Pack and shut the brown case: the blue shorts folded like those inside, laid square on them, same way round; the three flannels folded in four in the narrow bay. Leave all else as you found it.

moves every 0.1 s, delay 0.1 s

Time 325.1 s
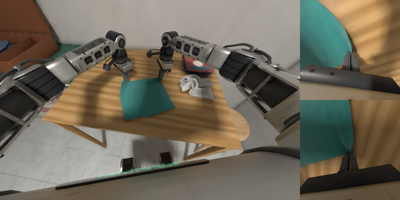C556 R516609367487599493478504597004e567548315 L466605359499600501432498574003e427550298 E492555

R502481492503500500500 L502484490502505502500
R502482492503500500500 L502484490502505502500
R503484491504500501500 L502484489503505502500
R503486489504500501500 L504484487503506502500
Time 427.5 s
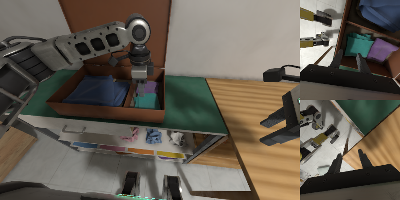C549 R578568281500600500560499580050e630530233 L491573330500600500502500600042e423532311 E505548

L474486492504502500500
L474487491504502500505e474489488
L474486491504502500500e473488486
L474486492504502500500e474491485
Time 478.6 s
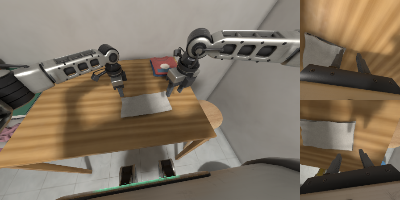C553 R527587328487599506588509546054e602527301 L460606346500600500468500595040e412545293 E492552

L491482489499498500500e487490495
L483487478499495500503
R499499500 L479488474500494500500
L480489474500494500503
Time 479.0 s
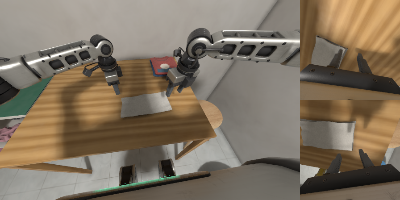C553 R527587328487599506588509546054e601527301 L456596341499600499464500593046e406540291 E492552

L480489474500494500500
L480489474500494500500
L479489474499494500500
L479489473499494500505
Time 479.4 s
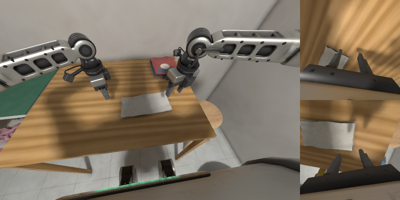C553 R526587328487599506588509546054e601527301 L448592331499600500457499590049e394539282 E492552

L480489473499495500500
L480489474499495500503
L480490474499494500500
L480490474500494500503
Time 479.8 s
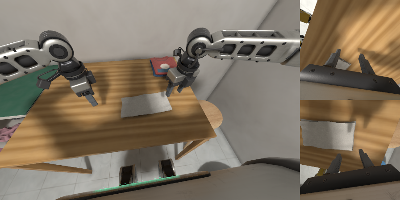C553 R526587328487599506588509546054e601527301 L438586318499600500448500586057e384537271 E492552

L480489474500494500500
L481489476499494500500
L488494485
L496498495
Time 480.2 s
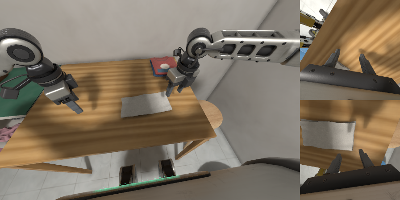C553 R527587328487599506588509546054e601527301 L429581306500600500440500580060e377534258 E492552

hold
hold
R498512506498506500497
R496523511496511500500
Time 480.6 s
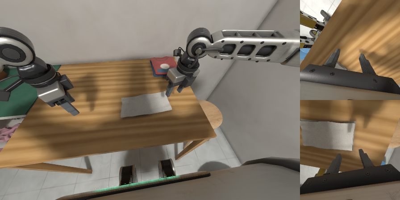C553 R527587328487599506588509546054e601527301 L428581305500600499440500580060e376534257 E492552

R495527513495512500496
R495526513495512500493
R495526512495513500500
R496525511496512500500
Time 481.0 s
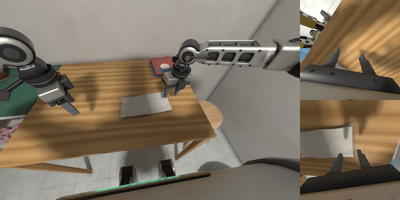C553 R524598333488599500595511529044e597532305 L428581305500600499440500580060e376534257 E492552

R498520507498507500500
R499514503
R500512501
R500511500
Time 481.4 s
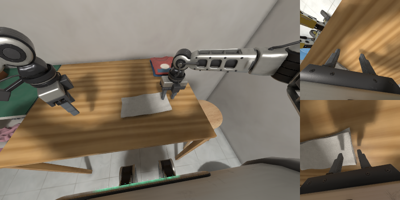C553 R523607336488599497598512518044e593537306 L428581305500600499440500580060e376534257 E492552

R500512499
R500511500e498501501
R500507500
hold
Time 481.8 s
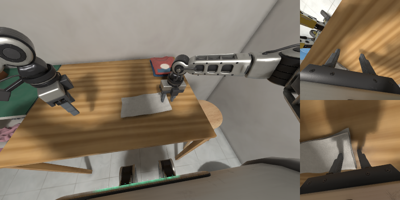C553 R523612336488599498598512518044e592539307 L428581305500600499440500580060e376534257 E492552

hold
hold
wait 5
R500502500500500501491
R498502500499500503500
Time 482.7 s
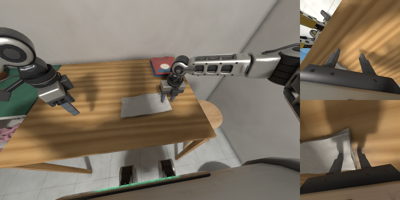C553 R523612336488599498598512518044e592538307 L428581305500600499440500580060e376534257 E492552

R496502499499500505483
R496502499499500505500
R497501499499500505490
R495502499499500505490
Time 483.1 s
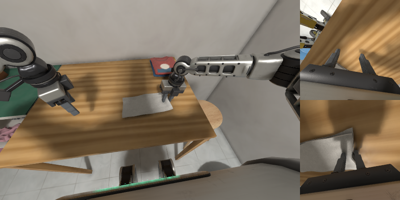C553 R522612336483598497597518518026e594539306 L428581305500600499440500580060e376534257 E492552

R496502499499500505493
R497502499499500505500
R497502499499500505492
R497503499499500506500
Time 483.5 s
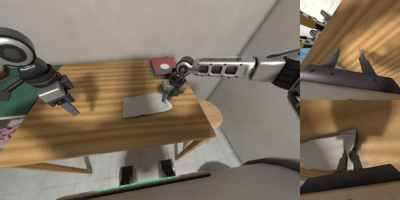C553 R521612336475597496595526517014e595540304 L428581305500600499440500580060e376534257 E492552

R498502499499500504500
R499502499499500502500
hold
hold
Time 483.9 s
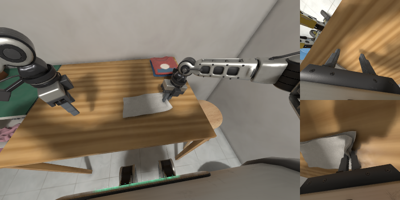C553 R521612336470595495594530517009e597541303 L428581305500600499440500580060e376534257 E492552

hold
R497494499500500500500
R495486498500500499500
R493482498500500498500
R493483498500500498500
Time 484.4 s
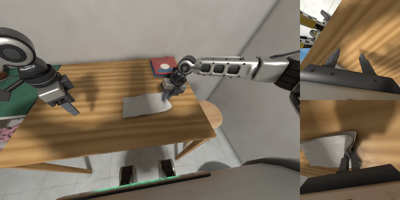C553 R520609336471595495594530517008e597540304 L428581305500600499440501580060e376534257 E492552

R493484499501500498500
R492484499501500498500
R492484499500500497500
R492484498500500497500
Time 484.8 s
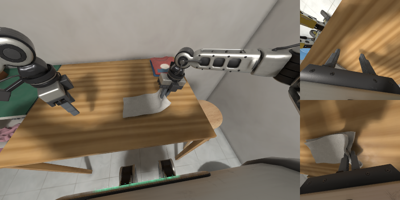C553 R517603335474596496595527517008e594537306 L428581305500600499440500580060e376534257 E492552

R490484498500500497500
R488485497500500496500
R486485498501500496500
R486486498501500496500
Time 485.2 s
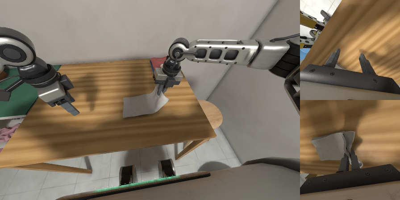C553 R512595334479598496596521517008e590533309 L428581305500600499440500580060e376534257 E492552

R487485498501500495500
R487486497501500495500
R486488497501500495500
R485491497501500495500
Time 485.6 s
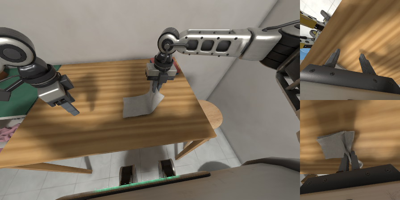C553 R506588333486599498597514518008e582529312 L428581305500600499440500580060e376534257 E492552

R485493497501500495500
R485493497501501495500
R485492497501501495500
R486493497501500496500
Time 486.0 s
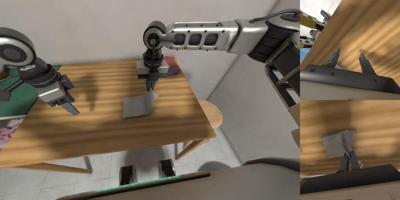C553 R499585332494600499598506517008e573526315 L428581305500600499440500580060e376534257 E492552

R492496498
R498499500500500499500
hold
R500500500
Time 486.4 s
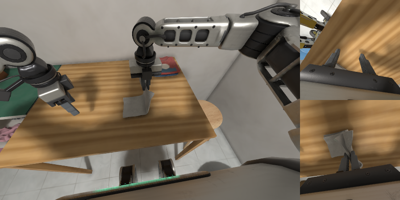C553 R495583331498600500598502517008e567524316 L428581305500600499440500580060e376534257 E492552

hold
hold
hold
hold
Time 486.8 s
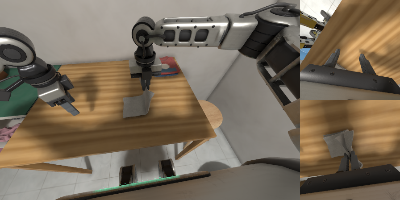C553 R495583331498600500598502517008e567524316 L428581305500600499440500580060e376534257 E492552

R493504499500500498500
R486507497501501496500
R484508496501502495500
R485508496501502495500
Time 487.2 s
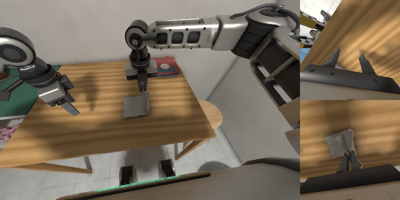C553 R491585330502600500599498516008e563524317 L428581305500600499440501580060e376534257 E492552

R485509496501501495500
R484509497501501495500
R485510497501501496500
R488513497501500497500
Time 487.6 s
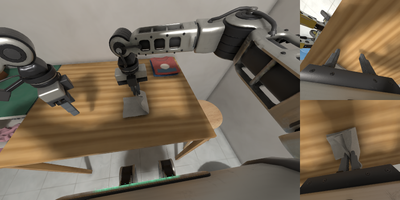C553 R484589329509600501599491514008e552525317 L428581305500600499440500580060e376534257 E492552

R489514498500500497500
R488514498500500497500
R488514497501500497500
R488514497501500497500
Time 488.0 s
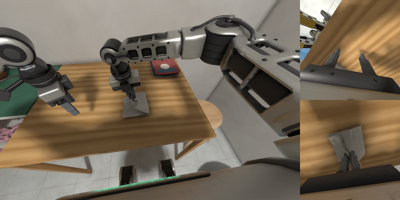C553 R479595327514599502598486514008e543528317 L428581305500600499440500580060e376534257 E492552

R490513498501500498500
R492513499501500498500
R493513499500500498500
R493513498
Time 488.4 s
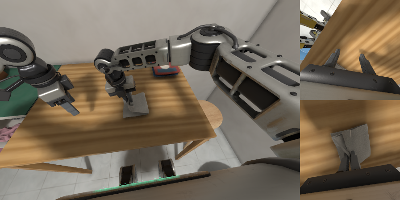C553 R475601327518598503597482514008e536532315 L428581305500600499440500580060e376534257 E492552

R493513498500500499500
R494512499501500498500
R496507499
R499502500
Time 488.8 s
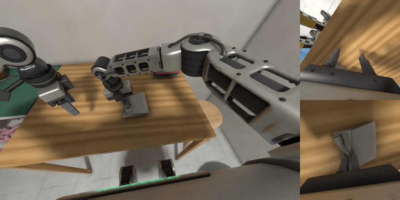C553 R472606326520598503597480514008e531535313 L428581305500600499440500580060e376534257 E492552

hold
hold
hold
R498500499499500502510
R495500498499500505526
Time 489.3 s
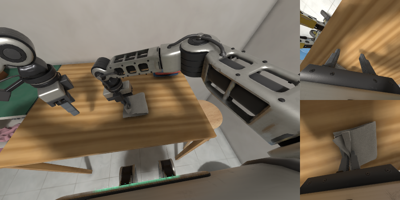C553 R472606326520598503597480514008e530535313 L428581305500600499440501580060e376534257 E492552

R492499498499500509500
R491499498498501511500
R490500499498501511500
R489500499498500510500
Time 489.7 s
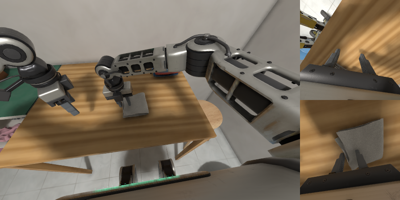C553 R469606325506600501599494513034e534536315 L428581305500600499440501580060e376534257 E492552

R489500498499499510500
R489500498499500510500
R490499498498500510500
R491498499498500510500
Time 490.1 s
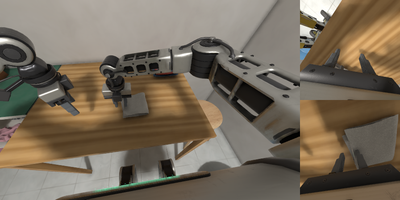C553 R464606325493600499599507514034e538538315 L428581305500600499440501580060e376534257 E492552

R490498499499500511500e510502502
R491497499499500510504
R495489499499500506500
R498480500
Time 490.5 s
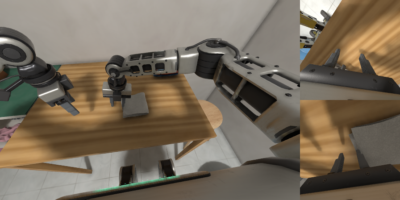C553 R460604324476597497596524513038e543539316 L428581305500600499440501580060e376534257 E492552

R500475500
R502476499500499499503
R511483500501496498500
R521490501501494497500
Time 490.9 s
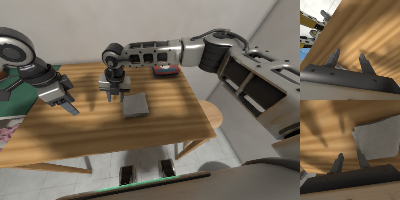C553 R460594324476597497596524515041e544535317 L428581305500600499440501580060e376534257 E492552

R526493501501493496500
R526493500501492496500
R526493500501491496500
R527493501501491496504
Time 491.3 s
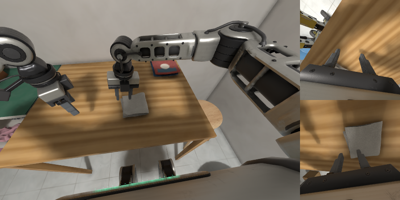C553 R472591324482598496595518526041e552531317 L428581305500600499440501580060e376534257 E492552

R527493501502492496500
R526493501502492496503
R526493501501492496500
R526493501501492496500
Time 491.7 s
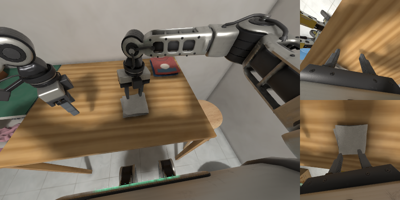C553 R484587325488599497591512539046e561528317 L428581305500600499440501580060e376534257 E492552

R526493500501492496500
R526492500501492496503
R526492501502492496500
R526493501502492496500
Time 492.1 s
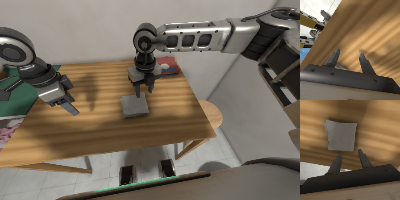C553 R495584325494600498586506550049e569525316 L428581305500600499440501580060e376534257 E492552

R526493501501492496500
R524493501501493496500
R514496501501496498500
R505499500
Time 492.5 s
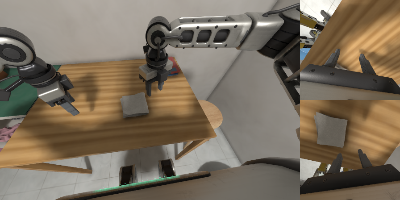C553 R506581325499600500580500559049e577523314 L428581305500600499440501580060e376534257 E492552

hold
hold
R506498497500496500500 L504503503501507500500
R512496494500493500500 L508505506502513499500
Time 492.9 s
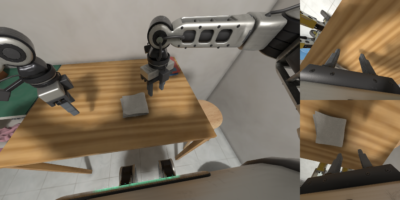C553 R507581325500600500580500561049e578523313 L428581305500600499441500581060e376534257 E492552

R515495493500492500500 L509505506501515499500
R515496493500492500500 L508505506501516499497e502498506
R514496493499492500500e514496494 L508506506502516498500e502499505
R514495493499492499500 L509505506502516498500
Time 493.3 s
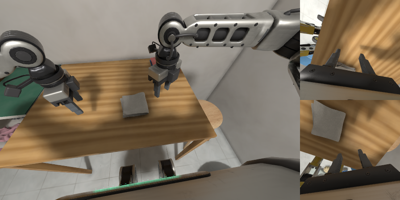C553 R513578322499600500572500570049e584522311 L432583308501600501462499593057e377534260 E492552

R514495493500492499500 L509506505501516498500
R515497493500492500500 L509506505501515499500
R515496493500492500500 L509505506502515499500
R514495492500493500500 L509505506502516499500
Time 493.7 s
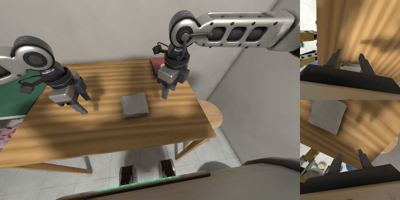C553 R520577318500600500562500578049e590521308 L436586311504600503485498599057e379536262 E492552

R514495492500493500500 L508506506501516499500
R514496493500492500500 L508506506501515498497
R514496493500492500500 L509506505502515498500
R515496493499492500500 L509505505502516499500
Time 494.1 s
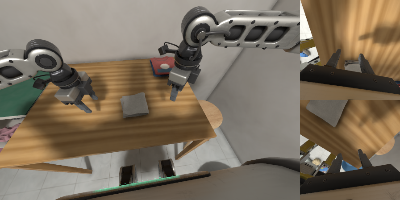C553 R525575316500600500554500584049e597521304 L440588313507600503507496600055e380538265 E492552

R515495493499492500500 L509505506502516499500
R514495493500492500500 L509505506501515498500
R514496493500492499500 L508506505501515498500
R514496493500493499500 L509506505502516499500
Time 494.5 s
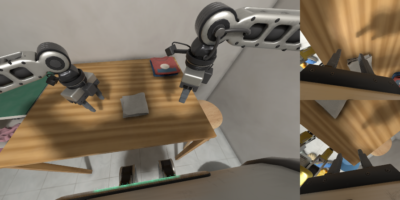C553 R532573312499600500543501590049e603521299 L444591315510599504530494595054e382539268 E492552

R514495493500493500500 L509505505502516499497
R514496493500493500500 L509505506501515499500
R511497495500495500500 L510506506502515499500e506501508
R508497497500497500500 L512506505503514499500e505500507
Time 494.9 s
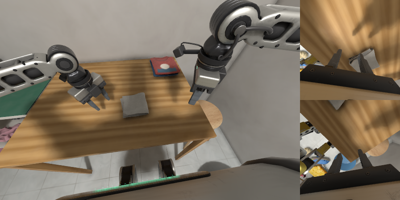C553 R539571309500600500532500595049e608521294 L448594318513599503555491583051e385541271 E492552

R507496497500498500500 L513505505503514499500
R507496498500498500500 L513505505503514499500
R507497498 L513506506503514499500
R507497498499499500500 L513506506503515499500
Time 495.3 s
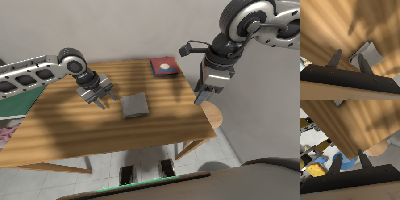C553 R542569308500600500528500596049e611522291 L454596320515599504572486568051e387542274 E492552

R507497498499498500500 L513506505503515499500
R506497498 L513505505503514499500
R506497497500499499500 L513505505503514499500
R507497497500498500500 L513506505503514499500
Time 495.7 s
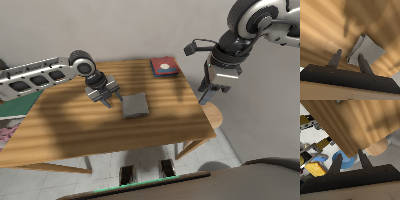C553 R545568307500600499526501596049e614522288 L460599323518598505585482550051e391544278 E492552

R507497498500498500500 L513506505503514498500
R507497498 L513505506503514498500
R506497498500499500500 L513506506503515499500
R506497498500498500500 L512507505503514499500
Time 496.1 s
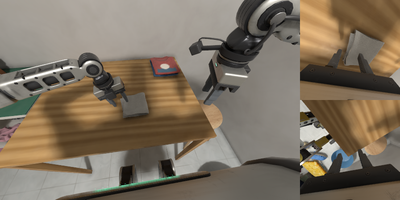C553 R547567306500600499524501597049e616522285 L465601325521598505592479532051e394546281 E492552

R504498498 L507511502502508499500
L502516500
R500500500 L500518500
L500516500
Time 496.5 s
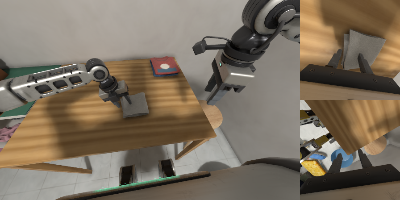C553 R549566305500600499523501597049e617522283 L468607326522597505596477519051e397548282 E492552

L500510500
hold
hold
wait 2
L500502500
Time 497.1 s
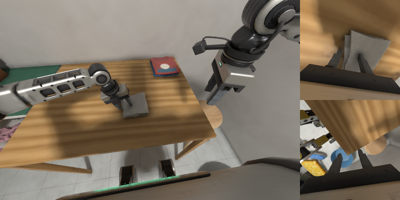C553 R549566305500600499523501597049e617522283 L468610326522597505596477519051e397550282 E492552

L500503500
hold
hold
L500501500
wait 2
L501501500500500499492
